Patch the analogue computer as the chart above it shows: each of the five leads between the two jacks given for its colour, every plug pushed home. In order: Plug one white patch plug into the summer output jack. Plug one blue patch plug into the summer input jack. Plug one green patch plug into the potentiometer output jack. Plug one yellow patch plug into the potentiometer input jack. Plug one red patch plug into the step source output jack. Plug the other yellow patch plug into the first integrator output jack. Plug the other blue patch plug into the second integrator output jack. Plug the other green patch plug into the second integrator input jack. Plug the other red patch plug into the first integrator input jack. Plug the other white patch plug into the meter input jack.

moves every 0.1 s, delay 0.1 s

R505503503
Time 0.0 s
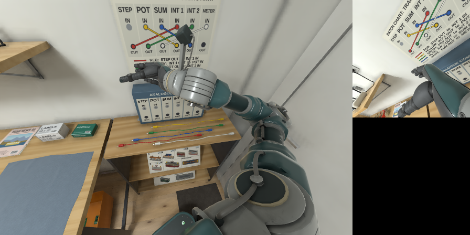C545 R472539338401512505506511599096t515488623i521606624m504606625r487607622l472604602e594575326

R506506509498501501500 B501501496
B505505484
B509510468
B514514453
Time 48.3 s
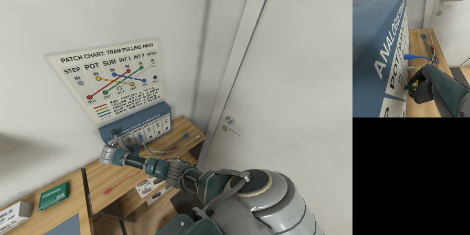C545 R437664348462580546591525532000t507539622i516561626m507545562r490543556l478542551e511625297

R502509499502497496500t500498500i500501500
R502515498504494492500t502493500i500505499m500500502r500499502l500499501
R502519498504493490500t505491502i500505500m500497504r500497503
R501519499504494491500t507493502i500502500m500498507r500498506l500499504e495498500
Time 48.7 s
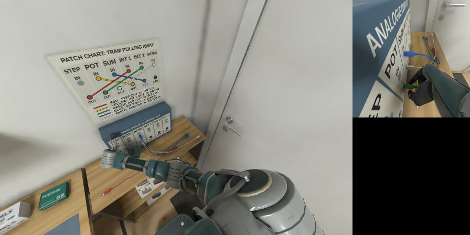C545 R438669347467582547591514540008t509532623i515565625m507545564r490541557l478541551e511626296

R501518500503495493500m500499504l500499503e495497501
R501517501502496495500t503500501m499500503r500500505l501499506e494497500
R500517500501497496500m499500504l500500503e493497499
R501517500501498496500m499501510r500500502l500500503e493498499
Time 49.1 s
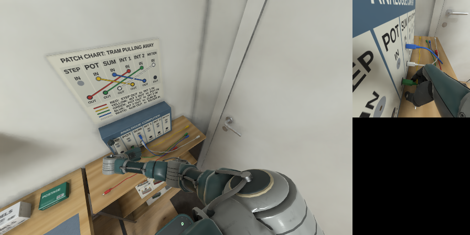C545 R437674346471582549589505545010t514529624i516565625m506543567r490540563l479540556e510625298

R501513501m500502511r500500502l500500502e495499499
R501510501500499499500m500503509l501499502e497499499
Rm500502506
hold
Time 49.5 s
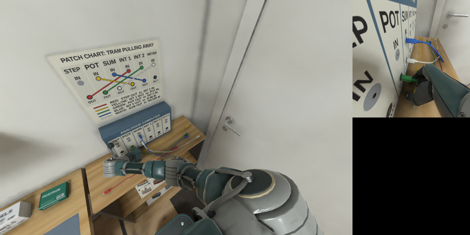C545 R438677346473583549588501547010t514529625i516565625m506544576r490540565l479539559e509623299

Rm500501502
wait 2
R503502498499501500500
R506502493499502500500
R509503489500503500500m499500500
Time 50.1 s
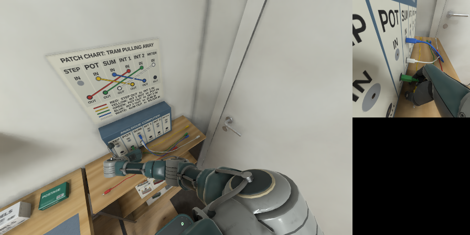C545 R439677345473583549589502546010t514529625i516564625m506545578r490540566l479539559e510624299

R510503487500504500500m499500499
R510502487500504500500m500500498
R509502487500503500500
R509502487500503500500i499501500m501499498
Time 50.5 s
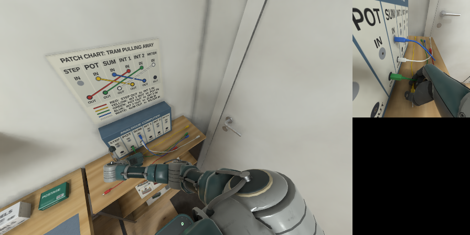C545 R443678339476583551591501541010t515529625i516564625m506545577r490540566l479539559e513627296

R510503487500504500500
R509502489500504500500e502508485
R508502491500503500500m500499499e501508484
R504502495
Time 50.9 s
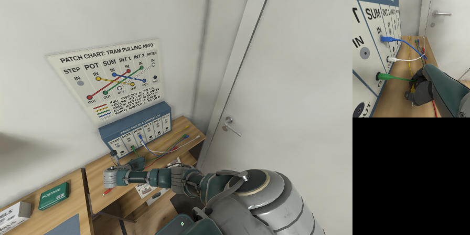C545 R447678333478583552593502537010t515529625i515564625m507544575r490540566l479539559e515630292

hold
R500502501
hold
hold
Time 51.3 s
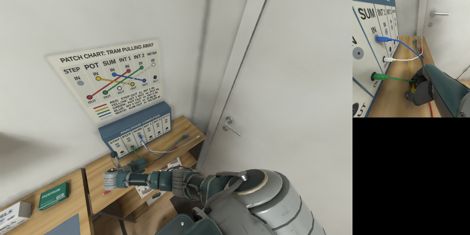C545 R448678332478583552593502536010t515529625i515565625m507544575r490540566l479539559e516630291

hold
R501494503i499499500e498502493
R502486504499499500500e501504492
R505480504499492500500i500499500e512504499
